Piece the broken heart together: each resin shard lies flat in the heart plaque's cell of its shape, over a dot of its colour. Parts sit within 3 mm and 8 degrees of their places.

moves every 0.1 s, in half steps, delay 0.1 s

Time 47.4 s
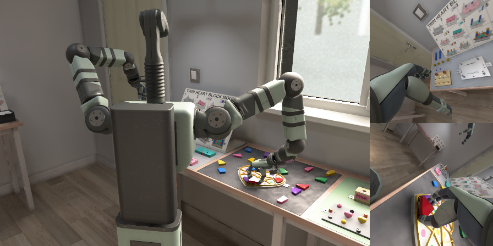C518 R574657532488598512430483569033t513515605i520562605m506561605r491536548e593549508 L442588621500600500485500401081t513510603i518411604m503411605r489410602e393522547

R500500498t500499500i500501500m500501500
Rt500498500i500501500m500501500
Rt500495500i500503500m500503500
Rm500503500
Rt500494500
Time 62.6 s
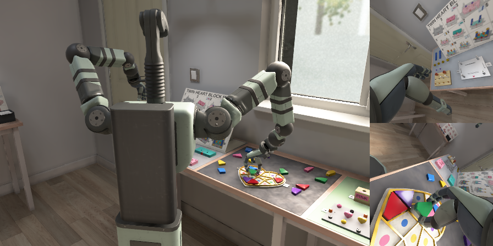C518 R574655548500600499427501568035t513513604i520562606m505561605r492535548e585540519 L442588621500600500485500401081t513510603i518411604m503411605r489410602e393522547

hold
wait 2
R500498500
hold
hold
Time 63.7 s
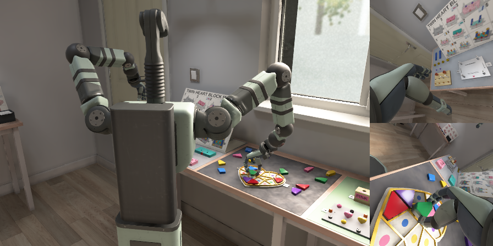C518 R574656548500600498426501567035t513513604i520562606m505561605r492536548e586542520 L442588621500600500485500401081t513510603i518411604m503411605r489410602e393522547

R500508498
R498506498
hold
hold
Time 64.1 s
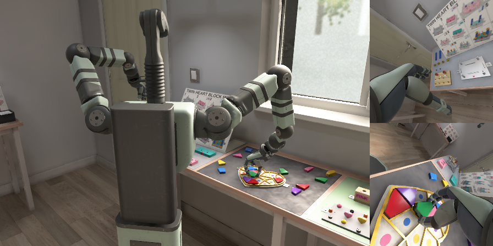C518 R574658548500600498425501566035t513513604i520562606m505561605r492536548e587544520 L442588621500600500485500401081t513510603i518411604m503411605r489410602e393522547

hold
Rt500504500i500498500m500498500
Rt500499500i500499500m500499500
Ri500501500m500501500
hold
Rt500499500i500502500m500502500
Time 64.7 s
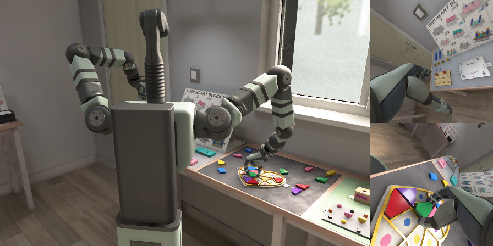C518 R574658548500600498425501566038t512512604i520563606m505562605r492536548e587544520 L442588621500600500485500401081t513510603i518411604m503411605r489410602e393522547

Ri500502500m500502500
Rt500496500i500505500m500505500
Rt500497500i500504500m500505500
Rt500498500m500503500
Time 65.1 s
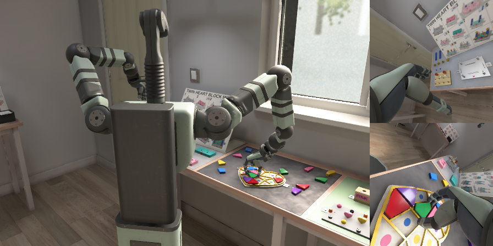C518 R574658548500600498425501566044t512509604i520567606m505566605r492536548e587544520 L442588621500600500485500401081t513510603i518411604m503411605r489410602e393522547

Rt500501500i500502500m500502500r500499502
R500490498r500499504
R500474498r500499505
R498470498t500501500r500499505
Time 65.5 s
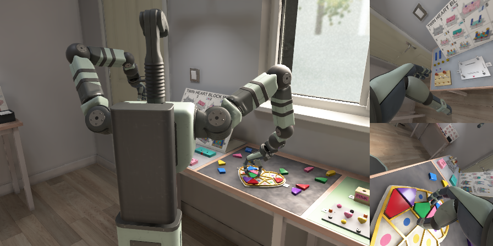C518 R575657548500600498425501566046t512510604i520568606m505568605r492535551e587543520 L442588621500600500485500401081t513510603i518411604m503411605r489410602e393522547

R498482498
Rr500500502
Rr500500501
hold
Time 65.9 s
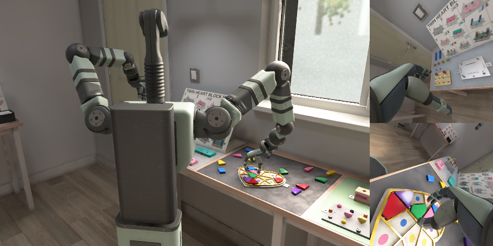C518 R574654548500600498425501566045t512510604i520568606m505568605r492534555e585540519 L442588621500600500485500401081t513510603i518411604m503411605r489410602e393522547

R497490507500506500500t500497500i500503500m500504500
R495476521500514500500t500493500i500507500m500507500
R495472543500524500500t500493500i500507500m500507500
R493484566500538500500m500505500
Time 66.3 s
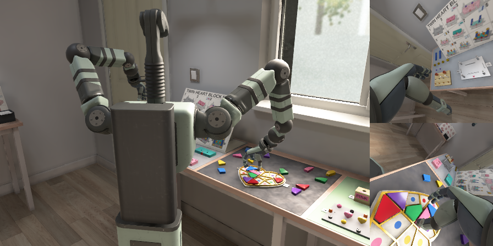C518 R574650553499600498432501573056t512505605i520574606m505574605r492534555e583537519 L442587621500600500485500401081t513510603i518411604m503411605r489410602e393522547

R491494583502548500500t500497500
R491498595502556500500
R491498603500560498500
R491498605500560498500
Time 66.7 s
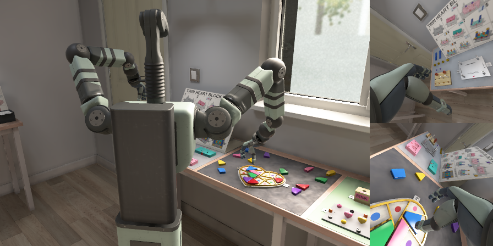C518 R573650573500600498466501594061t512502605i520576606m506576605r492534555e580537525 L442588621500600500485500401081t513510603i518411604m503411605r489410602e393522547

R491502603500560500500
R491512603502562500500
R490520597502558498500
R490522587502552500500
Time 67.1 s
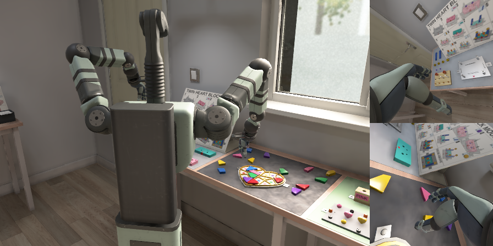C518 R571653596500600499509501600061t512502605i520576606m506576605r492534555e569540540 L442588621500600500485500401081t513510603i518411604m503411605r489410602e393522547

R493520568500540500500
R495518545500528500500
R496514525502518500500
hold
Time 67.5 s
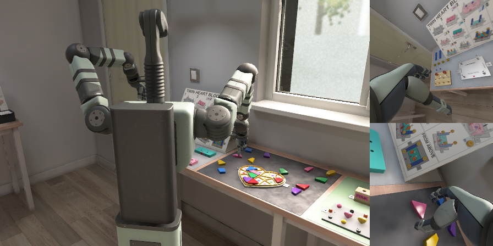C518 R569657607500600499531501595061t512502605i520576606m506576605r492534555e562546549 L441588621500600500485500401081t513510603i518411604m503411605r489410602e393522546

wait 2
R500498498
hold
R502498498
hold
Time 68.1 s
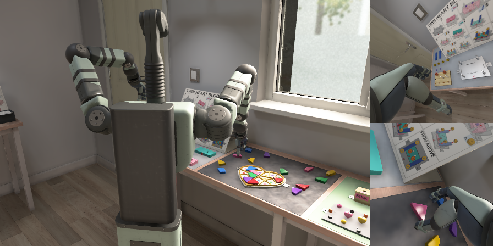C518 R569657607500600500532500595061t512502605i520576606m506576605r492534555e562546550 L442588621500600500485500401081t513510603i518411604m503411605r489410602e393522546

hold
hold
R500510498t500503500i500499500m500497500
R500520498498498500500t500507500i500495500m500493500
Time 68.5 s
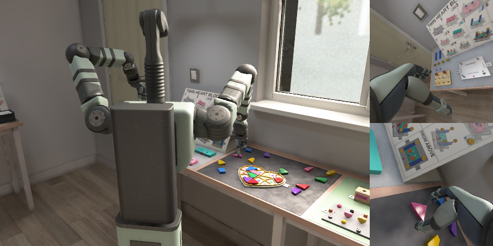C518 R570657607500600500532500595061t512502605i520576606m506576605r492534555e562546550 L442588621500600500485500401081t513510603i518411604m503411605r489410602e393522546

R500522498t500510500i500492500m500490500
R500516498t500512500i500490500m500489500
R500508498t500511500i500490500m500488500
Rt500510500i500490500m500488500
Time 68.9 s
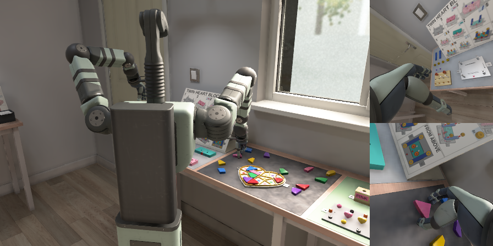C518 R570662607500600499531501595040t512513605i520567606m505565606r492534555e562549551 L442588621500600500485500401081t513510603i518411604m503411605r489410602e393522546

Rt500510500i500489500m500489500
Rt500509500i500493500m500494500
Rt500500499i500497499m500499499
R500496498t501505498i499496498m500499498r500500499
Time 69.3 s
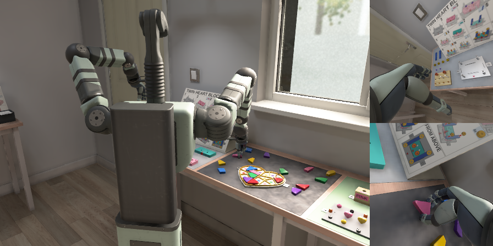C518 R570662607500600499531501595025t512519605i521559606m505555606r492534555e562549551 L442588621500600500485500401081t513510603i518411604m503411605r489410602e393522546

R500482498t501507498i499495498m500498498r500500497
R499466496t501509498i499494499m500497499
R501458484502496500500e510468476
R505458467500494500500m500498500r500500498e519466466
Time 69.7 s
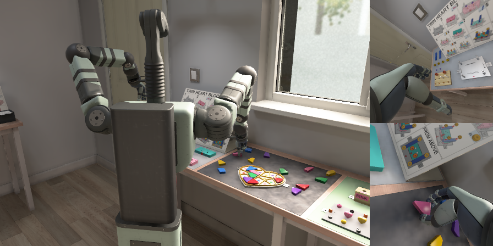C518 R570659607500600499531501595025t512519604i521559605m505555604r492534553e562547550 L442588621500600500485499401081t513510603i518411604m503411605r489410602e393522546

R511460445500490500500t501507499r500500498
R514464427500486500500
R518478412500484500500r500500498
R521492405500482500500
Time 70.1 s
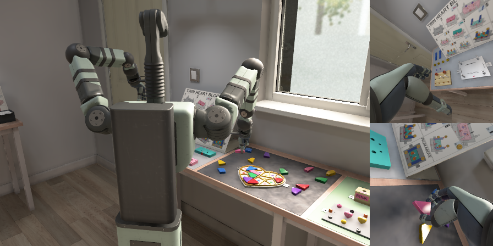C518 R572649594500600499522501598025t512519604i521559606m505554605r492534550e570536537 L442588621500600500485500401081t513510603i518411604m503411605r489410602e393522546

R520500401500480500500
R520500401500480502500t502508499r500501499
R520500399500480500500
R518500402500482500500
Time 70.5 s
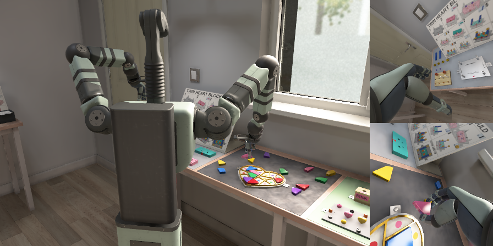C518 R577649576500600499510501599025t512519604i521559606m505554605r492534549e578535525 L442588621500600500485499401081t513510603i518411604m503411605r489410602e393522547

R518500402500482500500
R518502402500480500500e510496464
R518504400498480500500e501498494
R521504403498480498500e503504504
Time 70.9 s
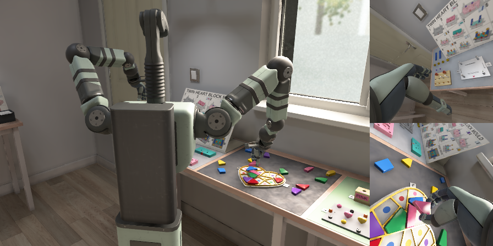C518 R581650552500600499494501600024t513519605i521559606m505554605r492535549e584535512 L442587621500600500485500401081t513510603i518411604m503411605r489410602e393522547

R518510414500482498500e512518502
R516520424500486500500e521528491
R511522443500490500500
R506520463500494500500
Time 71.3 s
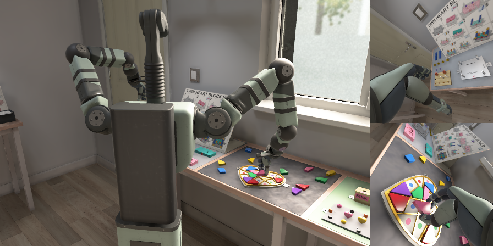C518 R585653535500600498483502598024t513519605i521559606m505554605r492535549e588539510 L442588621500600500485499401081t513510603i518411604m503411605r489410602e393522547

R503512479
hold
hold
hold
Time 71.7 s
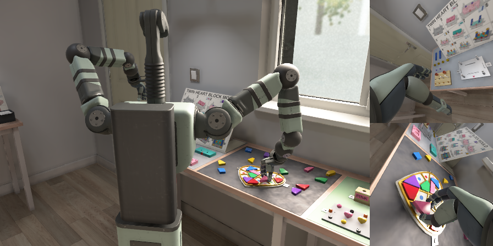C518 R586655531500600499481501598024t513519605i521559606m505554605r492535549e589541509 L442587621500600500485500401081t513510603i518411604m503411605r489410602e393522547

hold
hold
R500500500500508502500
R502500500501518504500t500507498m500499500r499501499
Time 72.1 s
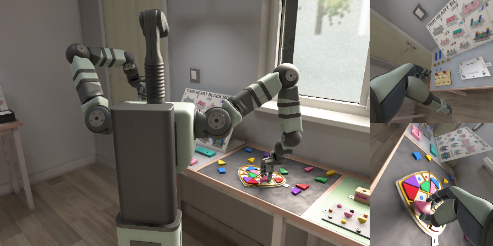C518 R586655532499600498483501599024t513519605i521559606m505554605r492535549e589541509 L442588621500600500485500401081t513510603i518411604m503411605r489410602e393522547

R502504498500516502500
R500506498
R500508498
R500510498
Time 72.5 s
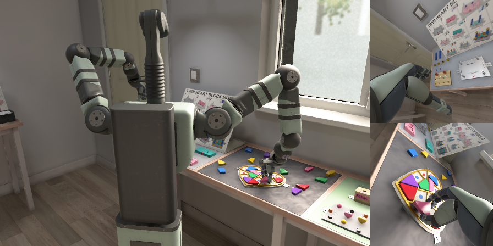C518 R587656531498600499490501599025t512519604i521559606m505555605r491536548e590542508 L442588621500600500485500401081t513510603i518411604m503411605r489410602e393522547

R498508498
R498506498
hold
hold
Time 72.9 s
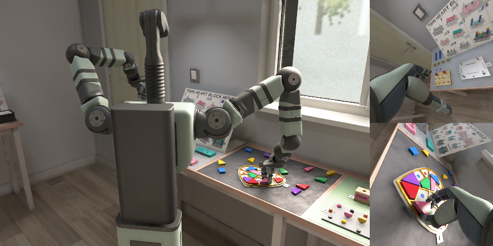C518 R587658531498600499490501599025t512519604i521559606m505555605r491536548e591544507 L442588621500600500485500401081t513510603i518411604m503411605r489410602e393522547

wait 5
Rt501504500i499497500m500499500
Rt500499500i500499500m500499500
Ri500501500m500501500
R496500501
Rt500500499i500502500m500502500
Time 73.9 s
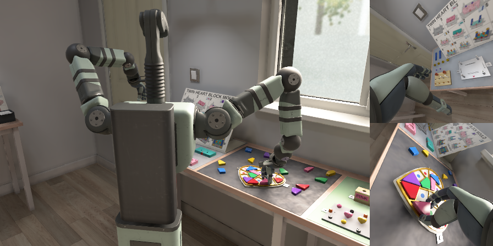C518 R587658531499600499490501599027t512518604i521560606m505555605r491536548e591544508 L442588621500600500485500401081t513510603i518411604m503411605r489410602e393522547

R498498498t500499500m500502500
Rt500495500i500506499m500507500
Rt500495500i499505499m500511500r500499504
Ri499503499m500508500
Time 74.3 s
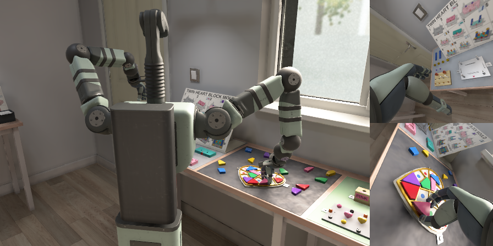C518 R586658532498600499490501599033t512515604i521563606m505559605r491536548e591544508 L442588621500600500485500401081t513510603i518411604m503411605r489410602e393522547

Rt501499500m500504500r500499505
R498490498i500499500r501499504
R498474498r501499504
R498470498
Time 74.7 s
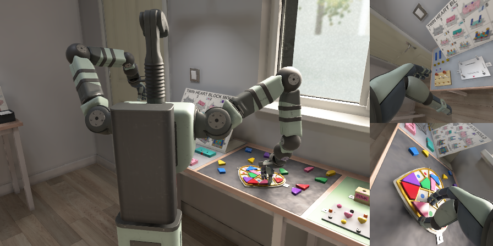C518 R586657532499600499490501599039t512513604i520565605m505565605r491534553e591543508 L442588621500600500485500401081t513510603i518411604m503411605r489410602e393522547

hold
hold
hold
R514484500500504500500t500498500i500502500m500502500
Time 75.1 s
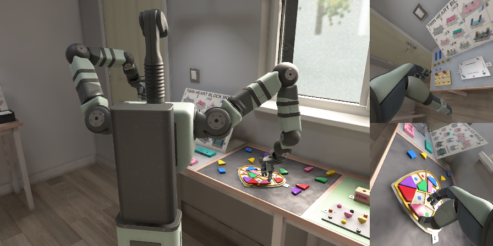C518 R586654532498600499490501599039t513513604i520565605m505565605r492534555e589540508 L442588621500600500485500401081t513510603i518411604m503411605r489410602e393522547

R531470501500510500500t500495500i500506500m500505500
R549476502500516500500t500491500i500509500m500509500
R565492503500522500500t500490500i500510500m500510500
R584500506500526500500m500507500
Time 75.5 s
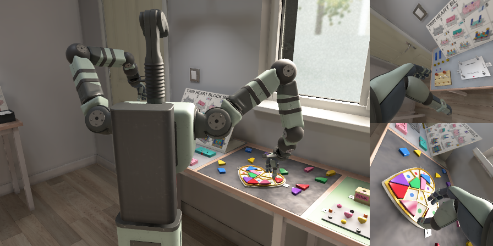C518 R594650532498600499499501600051t513508604i520571605m505571605r492534555e587537508 L441588621500600500485500401081t513510603i518411604m503411605r489410602e393522547

R592500507500528498500
R594498507500528498500
R594498507500530498500
R594498507500530498500
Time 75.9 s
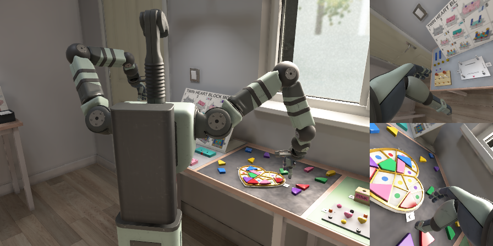C518 R615650534499600499519501598061t513502604i520576605m505576605r492534555e589540507 L442588621500600500485500401081t513510603i518411604m503411605r489410602e393522547

R592500507502530498500e516520485
R592506507502530498500e520528485
R592514507500528498500e522538488
R584520506500526498500
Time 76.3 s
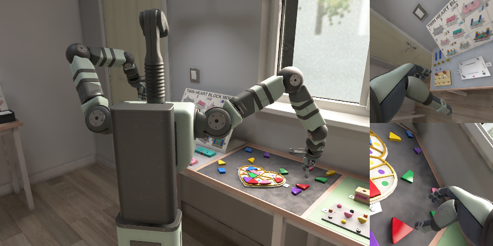C518 R635651536499600499540501591061t513502604i520576605m505576605r492534555e593547504 L442587621500600500485500401081t513510603i518411604m503411605r489410602e393522547

R570520507500522498500
R551520504500516498500
R533516501500510498500
R514510500500506498500
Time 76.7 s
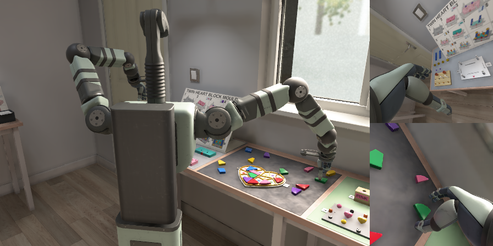C518 R648656538500600499552501585061t513502604i520576605m505576605r492534555e596553503 L442588621500600500485500401081t513510603i518411604m503411605r489410602e393522547

hold
hold
hold
hold
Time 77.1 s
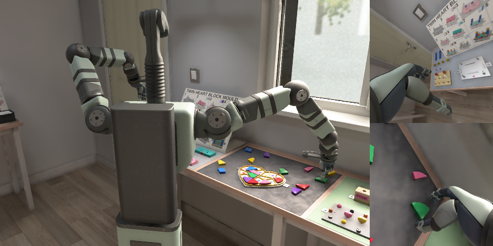C518 R650657538501600499555501584061t513502604i520576605m505576605r492534555e597555503 L442588621500600500485500401081t513510603i518411604m503411605r489410602e393522547

R498508498t500504500i500498500m500498500
R496518499t500507500i500494500m500495500
R498520498t500510500i500491500m500491500
R498516498t500512500i500489500m500490500
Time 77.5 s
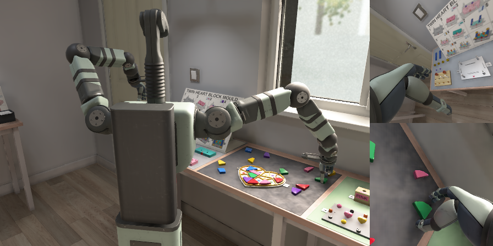C518 R650660538501600499555501584051t513508604i520571605m505572605r492534555e598558502 L442587621500600500485500401081t513510603i518411604m503411605r489410602e393522547

Rt500512500i500489500m500489500
Rt500511500i500488500m500489500
Rt500509500i500488500m500488500
Rt500501500i499500500m500499499
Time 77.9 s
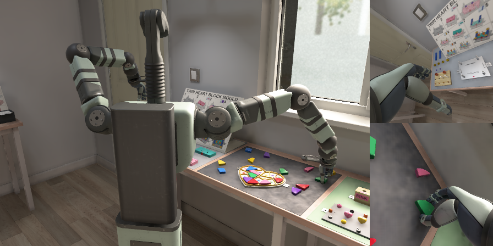C518 R650661538501600499555500584029t513518605i520558605m505561606r492534555e598559502 L442588621500600500485500401081t513510603i518411604m503411605r489410602e393522547

Rt500503499i499502499m500499498r500500499
R498496498t500506498i499502499m500499498r500500497
R498482498t500508498i500497499m500495499
R496464499500502500500t500506499
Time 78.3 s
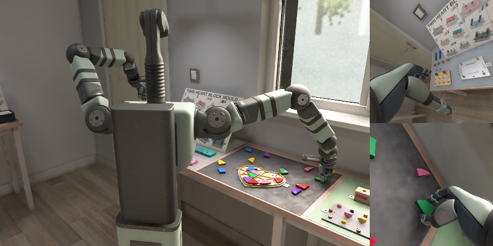C518 R650660538500600499555501584029t513519604i520560605m506562605r492534553e598557502 L442588621500600500485500401081t513510603i518411604m503411605r489410602e393522547

R482456501500512500500i500496500r500500498
R466458504500526500500r500500498
R444462505500544502500r500500498
R424468506500562502500
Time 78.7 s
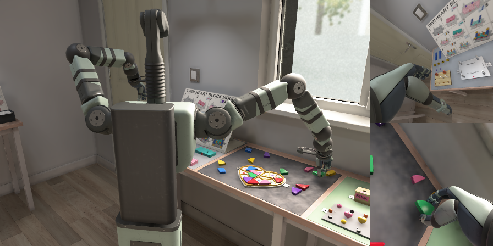C518 R646653538500600499565501576028t513518604i520558605m506561605r492534551e594549505 L442588621500600500485500401081t513510603i518411604m503411605r489410602e393522547

R408480509500572500500t500507499i500498500r500501498e450436541
R400492508498578500500
R402498508498578500500
R406502505498576500500
